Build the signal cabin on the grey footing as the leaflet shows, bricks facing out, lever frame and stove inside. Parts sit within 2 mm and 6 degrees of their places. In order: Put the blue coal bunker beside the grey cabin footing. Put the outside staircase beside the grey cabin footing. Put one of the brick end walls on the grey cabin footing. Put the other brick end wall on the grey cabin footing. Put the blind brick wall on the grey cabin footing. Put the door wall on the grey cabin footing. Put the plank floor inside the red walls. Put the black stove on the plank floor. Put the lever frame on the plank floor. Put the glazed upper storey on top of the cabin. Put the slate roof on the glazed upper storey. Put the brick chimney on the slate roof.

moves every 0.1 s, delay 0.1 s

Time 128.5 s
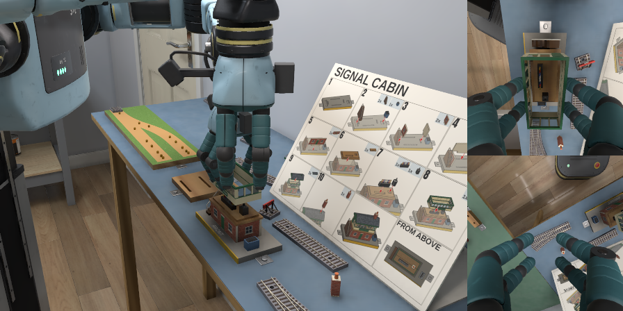C522 R504553374500600500504500600027t519478631i519522631m481522631r481478631e436502339 L501583435500600500589500545045t519530631i519469631m481469631r481530631e485520509

hold
L499502501499499501500
L500504502498499502500
L500508504497499502500
L501510505495500503500
L500512505494500503500
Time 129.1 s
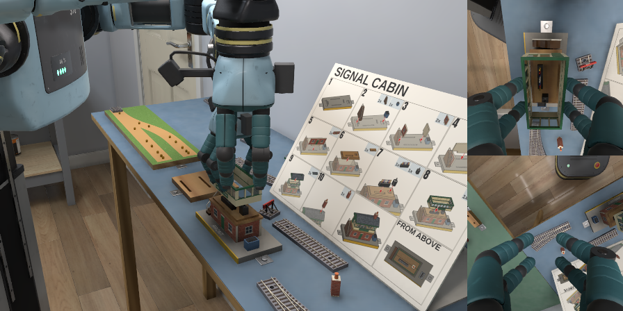C522 R504553374500600500504500600027t519478631i519522631m481522631r481478631e436502339 L501584435498600499589502546045t519530631i519469631m481469631r481530631e485521510

L500512505494500503500
L500511504496500502500
L500508502
L499506501
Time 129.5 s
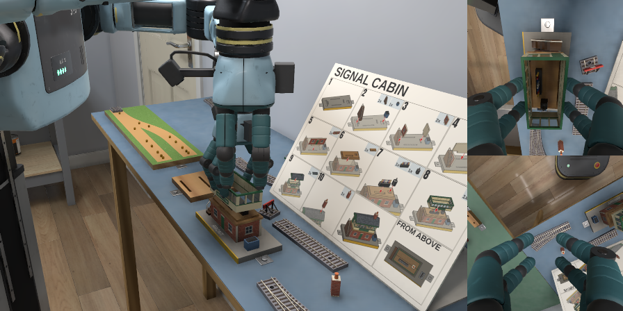C522 R504553374500600500504500600027t519478631i519522631m481522631r481478631e436502339 L501588436495600493589508546045t519530631i519469631m481469631r481530631e486524514

L499503500
L498502498
L498501497
L497501497502500499500
